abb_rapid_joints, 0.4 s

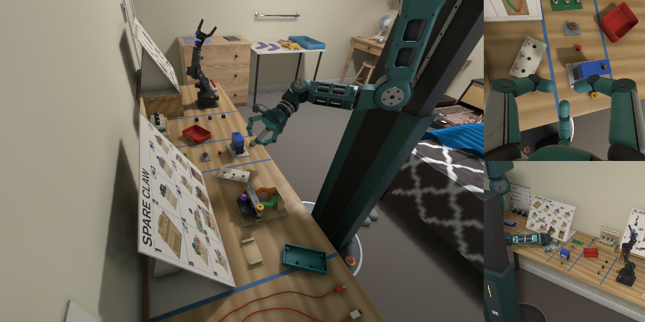R joints 54 -16 102 57 -70 55, 357 -180 99, 49 -31 -81, -68 -72 -13, 34, tips 0 -26 136, 21 12 136, -22 13 136. Torso joints 835. Base. Camera 724 394 565, -38 -67 -64, -89 46 5
MoveAbsJ [53.8,-16.2,101.8,56.9,-70.1,55.4], vmax, fine, tool0;
g_MoveTo 34.1;
Set_thumb [0.0,-25.7,136.0];
Set_index [21.4,12.4,136.1];
Set_middle [-22.2,12.8,136.0];
Set_torso [835.2];
Set_base [0.0,0.0,0.0];

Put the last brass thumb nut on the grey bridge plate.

MoveAbsJ [60.8,2.2,89.6,39.4,-94.6,66.3], vmax, fine, tool0;
g_MoveTo 34.0;
Set_index [21.6,12.2,136.0];
Set_middle [-22.4,12.6,135.9];
